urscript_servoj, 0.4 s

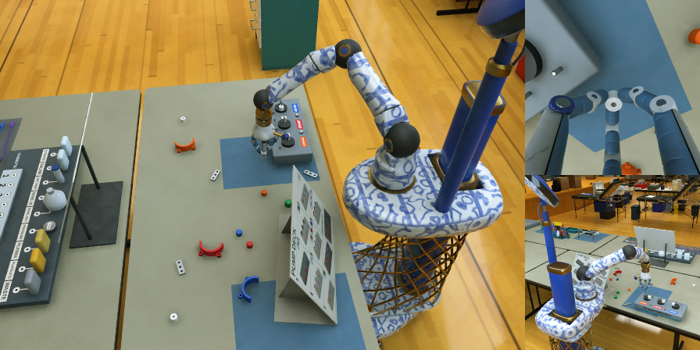R joints -110 -58 -127 97 -56 55 -20, 472 -275 880, 1 1 -100, 91 42 1, 15, tips 0 -15 146, 15 8 146, -13 7 146. Torso joints 580. Base. Camera 616 1058 2166, -7 -68 -73, -99 12 -1
servoj([-1.9186, -1.0203, -2.2103, 1.6844, -0.9688, 0.9582, -0.3500])
rq_move(229)
set_thumb([0.000, -0.015, 0.146])
set_index([0.015, 0.008, 0.146])
set_middle([-0.013, 0.007, 0.146])
set_torso([0.580])
set_base([0.000, 0.000, 0.0000])

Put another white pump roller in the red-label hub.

servoj([-1.6869, -0.9991, -2.1565, 1.6384, -0.9367, 1.0381, -0.6579])
rq_move(254)
set_thumb([0.000, -0.007, 0.142])
set_index([0.003, 0.001, 0.140])
set_middle([-0.002, 0.002, 0.140])
